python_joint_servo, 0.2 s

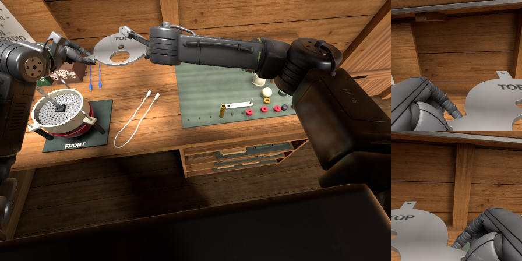R joints 80 18 -84 96 27 -73 121, 614 66 1104, 36 52 -77, 90 -42 14, 11, tips 13 23 104, 12 55 106, 6 38 53, -9 36 47, -18 35 43. L joints 35 42 -18 109 39 -68 65, 612 243 1105, 37 -52 -77, -90 -42 -14, 11, tips 12 -23 104, 13 -56 105, 5 -38 53, -8 -36 47, -18 -35 43. Torso joints 792. Base. Camera 121 -7 1445, 49 -8 -87, -15 -99 0
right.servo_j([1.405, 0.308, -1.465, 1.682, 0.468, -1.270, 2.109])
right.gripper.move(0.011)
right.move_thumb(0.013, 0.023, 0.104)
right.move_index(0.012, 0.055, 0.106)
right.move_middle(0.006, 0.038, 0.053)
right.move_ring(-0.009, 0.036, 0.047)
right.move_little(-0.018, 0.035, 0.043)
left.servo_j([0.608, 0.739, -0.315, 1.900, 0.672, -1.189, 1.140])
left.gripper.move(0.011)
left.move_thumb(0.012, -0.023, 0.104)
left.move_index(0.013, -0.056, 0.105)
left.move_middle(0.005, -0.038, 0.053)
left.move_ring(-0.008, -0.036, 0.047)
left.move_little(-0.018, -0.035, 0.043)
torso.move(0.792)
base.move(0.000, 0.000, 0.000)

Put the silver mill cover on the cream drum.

right.servo_j([1.405, 0.313, -1.465, 1.688, 0.465, -1.270, 2.110])
right.gripper.move(0.000)
right.move_thumb(0.012, 0.047, 0.095)
right.move_index(0.018, 0.028, 0.094)
left.servo_j([0.609, 0.739, -0.316, 1.904, 0.667, -1.190, 1.143])
left.gripper.move(0.000)
left.move_thumb(0.015, -0.047, 0.096)
left.move_index(0.017, -0.032, 0.095)
left.move_ring(-0.008, -0.035, 0.047)
left.move_little(-0.018, -0.034, 0.043)
base.move(-0.017, 0.052, 0.002)
